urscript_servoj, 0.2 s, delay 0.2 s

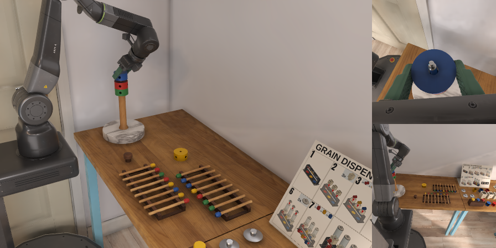R joints -3 27 85 38 89 -122, 445 107 290, -31 60 -74, 89 46 0, 57. Torso joints 484. Camera -113 -1326 800, 48 76 -44, 85 -52 2
servoj([-0.0555, 0.4641, 1.4795, 0.6594, 1.5561, -2.1236])
rq_move(122)
set_torso([0.484])

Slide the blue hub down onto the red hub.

servoj([-0.0556, 0.4776, 1.4913, 0.6602, 1.5356, -2.1393])
rq_move(149)
